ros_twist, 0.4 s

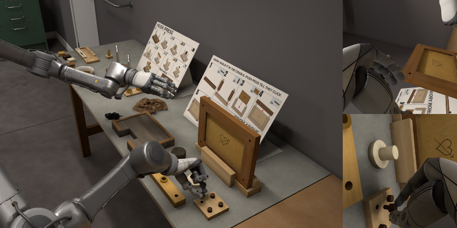R 656 -456 60, 31 -55 -77, 87 49 1, 2, tips 16 38 134, 17 64 135, 7 48 69, -11 46 60. L 742 -104 205, 73 -48 -49, 13 80 -59, 54, tips 13 -16 134, 25 -86 135, 6 -86 135, -11 -87 131. Base. Camera 212 -1024 791, 43 73 -53, 86 -51 0

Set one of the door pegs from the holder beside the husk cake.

right_twist: {linear: {x: 0.031, y: -0.011, z: 0.030}, angular: {x: 0.63, y: -0.13, z: -0.65}}
right_gripper: {position: 0.000}
right_thumb: {thumb_x: 0.000, thumb_y: 0.000, thumb_z: 0.000}
right_index: {index_x: 0.001, index_y: -0.003, index_z: -0.002}
right_middle: {middle_x: 0.000, middle_y: -0.002, middle_z: 0.006}
right_ring: {ring_x: 0.000, ring_y: 0.001, ring_z: 0.005}
left_twist: {linear: {x: 0.000, y: 0.000, z: 0.000}, angular: {x: 0.00, y: 0.00, z: 0.00}}
left_gripper: {position: 0.054}
left_thumb: {thumb_x: 0.000, thumb_y: 0.000, thumb_z: 0.000}
left_index: {index_x: 0.000, index_y: 0.000, index_z: 0.000}
left_middle: {middle_x: 0.000, middle_y: 0.000, middle_z: 0.000}
left_ring: {ring_x: 0.000, ring_y: 0.000, ring_z: 0.000}
cmd_vel: {linear: {x: 0.000, y: 0.000}, angular: {z: 0.000}}
